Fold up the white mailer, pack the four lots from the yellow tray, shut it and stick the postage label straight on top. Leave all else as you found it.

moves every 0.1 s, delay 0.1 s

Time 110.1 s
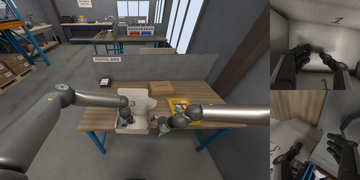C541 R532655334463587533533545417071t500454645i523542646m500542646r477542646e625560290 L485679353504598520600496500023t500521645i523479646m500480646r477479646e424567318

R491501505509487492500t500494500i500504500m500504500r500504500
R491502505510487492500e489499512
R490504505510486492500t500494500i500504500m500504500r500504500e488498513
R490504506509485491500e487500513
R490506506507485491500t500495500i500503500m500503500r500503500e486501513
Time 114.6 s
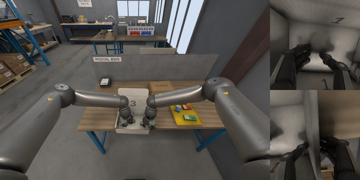C541 R525678346501599511600499495026t500475644i523519645m500519645r477519645e579561320 L486678353504598520600496500023t500521645i523479646m500480646r477480645e425567318

Rt500517494i500496499m500496499r500496499
Rt500518494i500496499m500496499r500496499 Lr500480506
Rt500519493i500496499m500496499 Lr500480506
Rt500520493i500496499m500496499r500496499 Lr500480506
Rt500521493i500495499m500495499 Lr500480506
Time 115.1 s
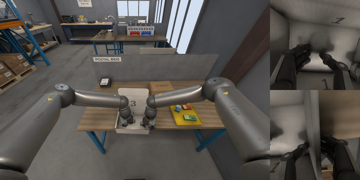C541 R525678346501599511600499495022t500476644i523517645m500516645r477516645e579561320 L486678353504598520600496500023t500521645i523479646m500480646r477481645e425567318

Rt500521492r500495499 Lr500480506
Rt500521491i500494498m500494498r500494498 Lr500480506
Rt500521491i500493498m500493498r500493498 Lr500481506
Ri500492498m500492498r500493498 Lr500481507
Rt500519492i500492498r500493498 L498511498
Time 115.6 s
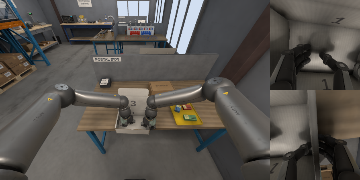C541 R525678346502599511600499495011t500484643i523513644m500513644r477513644e579561320 L485678353504598520600496500023t500521645i523479646m500480646r477481645e425567318

Rt500518492i500492498m500492498r500493498
Rt500517493i500492498m500492498r500492498
Ri500491497m500491497r500492498
Rt500517492m500491497r500491497
Rt500518491i500490496m500490496
Rr500491496 L497507501502502499500r500480505
L497498506502505499500
